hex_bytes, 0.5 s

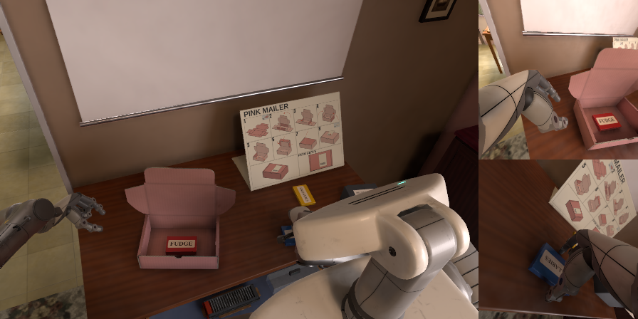R 254 966 688, 23 97 6, -15 -3 99, 61, tips 10 -2 134, 16 103 136, 7 47 80, -11 44 71. L -340 813 603, 63 77 11, 17 0 -98, 23, tips 14 -23 134, 17 -78 136, 7 -47 80, -11 -43 71. Base. Camera 1745, 4 68 73, 100 -6 0

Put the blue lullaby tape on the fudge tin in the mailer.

8097FC8228008008009B881D896801801778802800800800800800800800800800800800800C5D800800800800800800800800800800800800800800800
